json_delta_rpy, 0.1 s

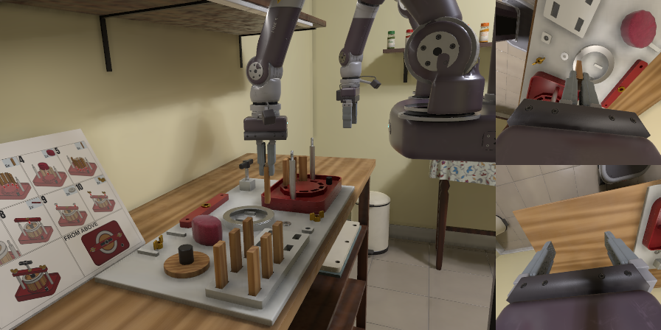R 323 -433 1029, 0 0 -100, 0 100 0, 94. L 409 142 998, 1 2 -100, 96 27 1, 11. Base. Camera 80 936 1222, 42 -88 -24, -91 -42 -5

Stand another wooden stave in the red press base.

{"left": {"position": {"x": 4.7, "y": -23.6, "z": 3.9}, "rotation": {"roll": -0.2, "pitch": -0.1, "yaw": 2.7}, "grip": 0.00}}
